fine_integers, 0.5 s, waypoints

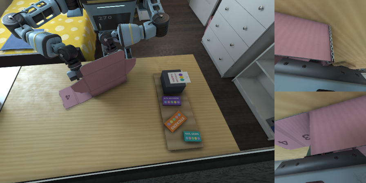R 604 -217 24, 53 20 -82, -34 94 1, 22. L 514 -8 22, 44 23 -87, -36 93 6, 14. Base. Camera 1057 -25 653, -50 12 -86, 21 98 2
60356,-21733,2404,-4396,25073,1514,2161,51432,-821,2178,-4626,25938,2059,1403,0,0,0

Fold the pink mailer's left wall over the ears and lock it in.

59929,-22065,5427,-4607,26547,1128,2161,52059,-565,1013,-4582,25579,2109,1392,1,10,4
